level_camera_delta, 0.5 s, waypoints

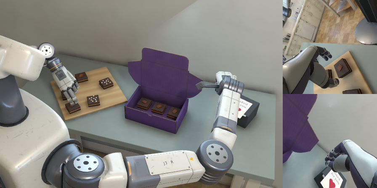R 307 850 996, 6 94 34, 13 -34 93, 0, tips 15 42 124, 21 53 126, 4 52 125, -13 51 121, -28 53 109. L -320 932 1054, 22 97 13, -52 0 85, 66, tips 15 -6 124, 24 -87 125, 6 -88 125, -10 -40 66, -22 -39 59. Camera 1835, -1 66 75, 100 1 0

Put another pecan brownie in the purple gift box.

R500500500t500504499i500497498m500499500r500500500l500500500 L505552498500500501498t500499500i500501500m500501500r500500500l500500500
